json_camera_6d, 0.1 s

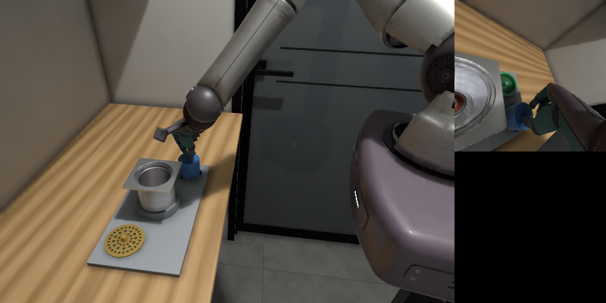R -107 6 805, 10 73 68, -63 -48 61, 1, tips 15 35 124, 16 58 125, 6 44 70, -9 40 62, -21 39 56. Camera 568, 2 -81 -59
{"arm": {"position": [-0.107, 0.006, 0.805], "rotation": [-0.769, 0.489, -0.410, -0.630, -0.478, 0.611], "gripper": 0.001, "thumb": [0.015, 0.035, 0.124], "index": [0.016, 0.058, 0.125], "middle": [0.006, 0.044, 0.070], "ring": [-0.009, 0.040, 0.062], "little": [-0.021, 0.039, 0.056]}}

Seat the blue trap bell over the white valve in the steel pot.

{"arm": {"position": [-0.106, -0.024, 0.783], "rotation": [-0.770, 0.489, -0.410, -0.630, -0.478, 0.612], "gripper": 0.000, "thumb": [0.015, 0.041, 0.122], "index": [0.017, 0.052, 0.123], "middle": [0.006, 0.044, 0.067], "ring": [-0.010, 0.040, 0.059], "little": [-0.021, 0.040, 0.054]}}
